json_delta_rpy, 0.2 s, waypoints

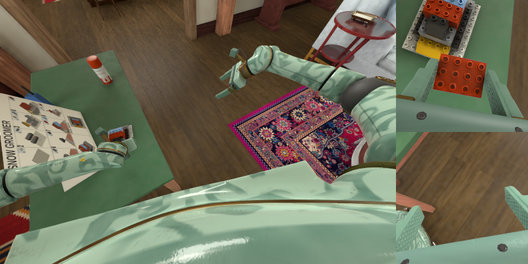R 567 -235 224, 30 57 -76, 89 -46 0, 110. L 429 239 114, 56 15 -81, 25 -97 -1, 62. Base. Camera 113 -15 686, 47 -11 -88, -23 -97 0

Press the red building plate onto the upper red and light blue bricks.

{"left": {"position": {"x": 44.5, "y": 32.9, "z": 5.5}, "rotation": {"roll": 0.0, "pitch": 0.0, "yaw": -3.5}, "grip": 0.48}}
